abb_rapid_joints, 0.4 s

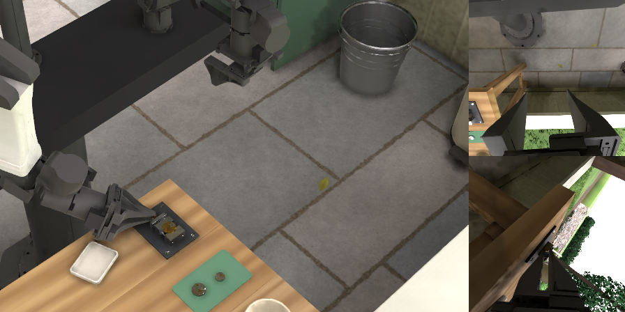R joints 23 35 148 -71 78 60, 422 -67 19, 75 55 -37, 2 54 84, 9. L joints 10 9 107 63 91 12, 326 245 122, 2 1 -100, -3 100 1, 75. Camera 1106 -651 1195, -43 51 -75, 73 68 5
T_ROB_R: MoveAbsJ [22.9,35.2,148.0,-70.9,77.6,60.0], vmax, fine, tool0;
T_ROB_R: g_MoveTo 8.8;
T_ROB_L: MoveAbsJ [10.4,9.4,106.5,63.0,91.0,12.4], vmax, fine, tool0;
T_ROB_L: g_MoveTo 75.0;

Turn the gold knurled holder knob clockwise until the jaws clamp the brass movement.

T_ROB_R: MoveAbsJ [22.3,37.8,148.4,-75.8,76.2,62.2], vmax, fine, tool0;
T_ROB_R: g_MoveTo 23.8;
